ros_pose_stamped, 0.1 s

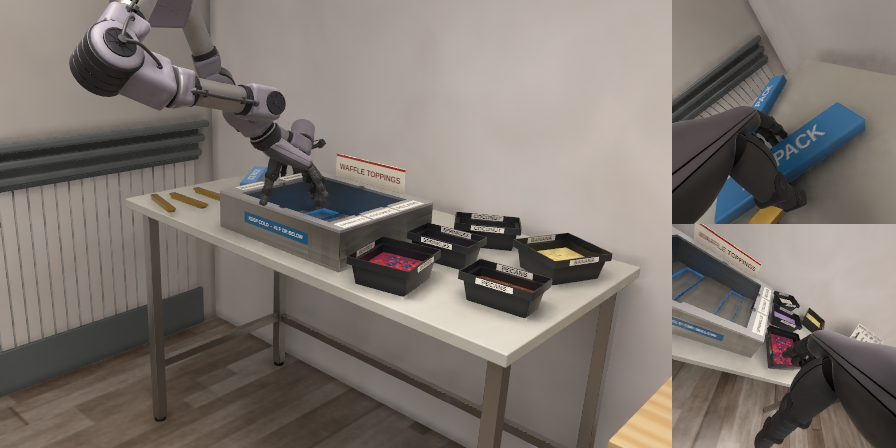R 269 -280 1014, 0 0 -100, 97 25 0, 96, tips 15 -12 123, 26 105 124, 5 106 125, -16 106 122, -40 102 103. L 389 490 825, 8 4 -100, 46 -89 0, 72, tips 15 -5 125, 25 -96 126, 5 -89 125, -14 -87 122, -37 -89 109. Base. Camera 48 -1679 1427, 21 93 -31, 98 -21 4
right_pose: {position: {x: 0.2695, y: -0.2804, z: 1.0139}, orientation: {x: 0.613, y: 0.790, z: -0.002, w: 0.001}}
right_gripper: {position: 0.0960}
right_thumb: {thumb_x: 0.0150, thumb_y: -0.0121, thumb_z: 0.1231}
right_index: {index_x: 0.0259, index_y: 0.1054, index_z: 0.1244}
right_middle: {middle_x: 0.0050, middle_y: 0.1063, middle_z: 0.1253}
right_ring: {ring_x: -0.0161, ring_y: 0.1062, ring_z: 0.1217}
right_little: {little_x: -0.0397, little_y: 0.1020, little_z: 0.1032}
left_pose: {position: {x: 0.3888, y: 0.4897, z: 0.8248}, orientation: {x: -0.971, y: -0.236, z: -0.042, w: 0.009}}
left_gripper: {position: 0.0718}
left_thumb: {thumb_x: 0.0153, thumb_y: -0.0053, thumb_z: 0.1247}
left_index: {index_x: 0.0249, index_y: -0.0956, index_z: 0.1257}
left_middle: {middle_x: 0.0050, middle_y: -0.0887, middle_z: 0.1253}
left_ring: {ring_x: -0.0143, ring_y: -0.0867, ring_z: 0.1217}
left_little: {little_x: -0.0368, little_y: -0.0888, little_z: 0.1091}
base: {forward: 0.0000, left: 0.0000, turn_left: 0.000}

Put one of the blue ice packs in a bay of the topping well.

right_pose: {position: {x: 0.2696, y: -0.2806, z: 1.0141}, orientation: {x: 0.613, y: 0.790, z: -0.002, w: 0.001}}
right_thumb: {thumb_x: 0.0150, thumb_y: -0.0120, thumb_z: 0.1231}
right_ring: {ring_x: -0.0161, ring_y: 0.1062, ring_z: 0.1218}
left_pose: {position: {x: 0.3891, y: 0.4895, z: 0.8250}, orientation: {x: -0.971, y: -0.236, z: -0.042, w: 0.009}}
left_gripper: {position: 0.0687}
left_thumb: {thumb_x: 0.0153, thumb_y: -0.0098, thumb_z: 0.1247}
left_index: {index_x: 0.0248, index_y: -0.0960, index_z: 0.1258}
left_middle: {middle_x: 0.0050, middle_y: -0.0889, middle_z: 0.1253}
left_ring: {ring_x: -0.0143, ring_y: -0.0872, ring_z: 0.1217}
left_little: {little_x: -0.0370, little_y: -0.0892, little_z: 0.1094}
